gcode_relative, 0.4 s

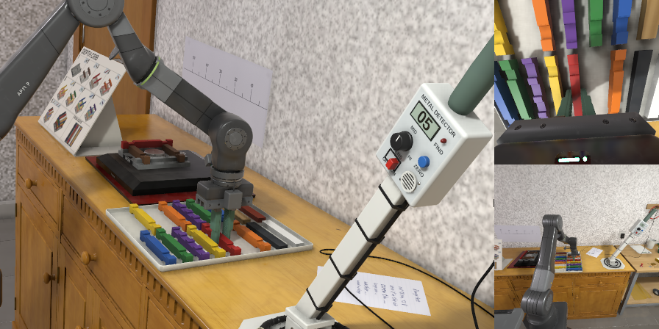R 600 -174 22, 0 0 -100, 100 2 0, 15. Base. Camera -39 -1327 559, 49 83 -27, 87 -48 10

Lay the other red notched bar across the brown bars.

G91 G1 X0.4 Y0.6 Z17.4 A0.1 B0.1 C-0.2 S8.4
